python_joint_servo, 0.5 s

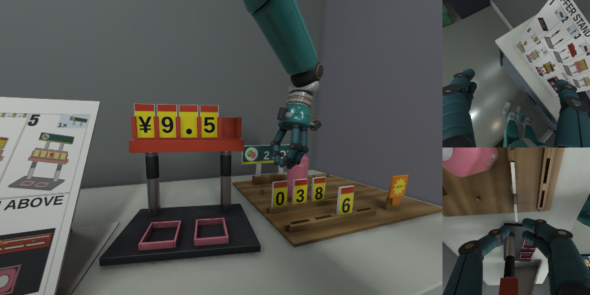R joints 135 27 124 115 69 74 -70, 327 -459 150, 13 22 -97, -86 52 0, 19, tips 0 -18 145, 12 17 147, -12 17 147. L joints 108 102 -52 122 -75 95 -19, 390 323 376, 51 1 -86, 30 -94 17, 126, tips 0 75 145, 12 -74 147, -12 -74 147. Torso joints 472. Base. Head -46 6. Camera 172 -66 227, 69 -71 -11, -72 -70 0
right.servo_j([2.354, 0.466, 2.163, 2.012, 1.206, 1.298, -1.216])
right.gripper.move(0.019)
right.move_thumb(0.000, -0.018, 0.145)
right.move_index(0.012, 0.017, 0.147)
right.move_middle(-0.012, 0.017, 0.147)
left.servo_j([1.878, 1.784, -0.900, 2.136, -1.303, 1.658, -0.339])
left.gripper.move(0.126)
left.move_thumb(0.000, 0.075, 0.145)
left.move_index(0.012, -0.074, 0.147)
left.move_middle(-0.012, -0.074, 0.147)
torso.move(0.472)
base.move(0.000, 0.000, 0.000)
head.move(-0.798, 0.106)

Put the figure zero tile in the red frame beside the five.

right.servo_j([2.315, 0.495, 2.190, 2.011, 1.240, 1.264, -1.263])
right.move_middle(-0.012, 0.016, 0.147)
head.move(-0.796, 0.106)
